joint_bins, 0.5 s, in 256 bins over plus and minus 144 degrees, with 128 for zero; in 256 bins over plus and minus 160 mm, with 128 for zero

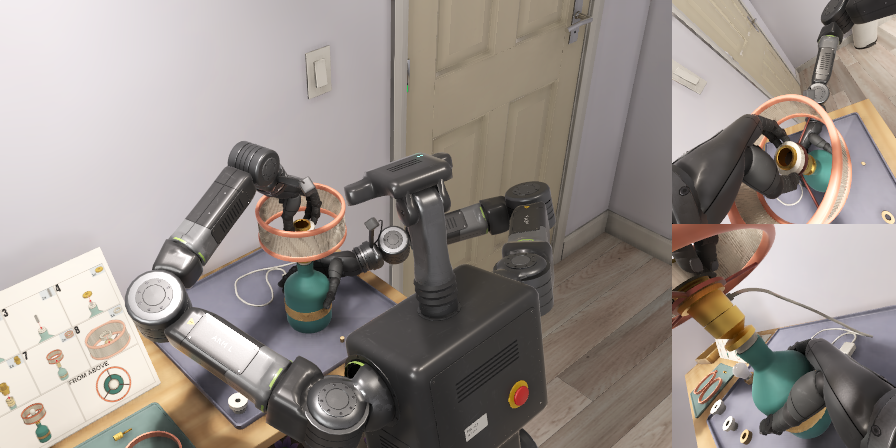R joints 89 57 -95 115 135 -7 17, 488 -37 835, -23 91 -34, 97 25 1, 96, tips 16 -12 123, 21 104 124, 4 97 126, -13 99 122, -27 97 106. L joints 119 22 -73 91 105 -74 1, 488 -41 1010, 0 0 -100, -29 96 0, 45, tips 15 -17 124, 24 -77 125, 7 -76 125, -10 -42 56, -22 -42 51. Torso joints 139. Base. Camera -534 694 1910, 63 -51 -58, -65 -76 -3

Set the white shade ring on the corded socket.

128 128 128 128 128 128 128 220 128 128 128 128 128 128 128 128 128 128 128 128 128 128 128 125 124 132 119 135 121 107 80 128 128 128 128 128 128 128 128 128 128 128 128 128 128 128 128 128 128 128
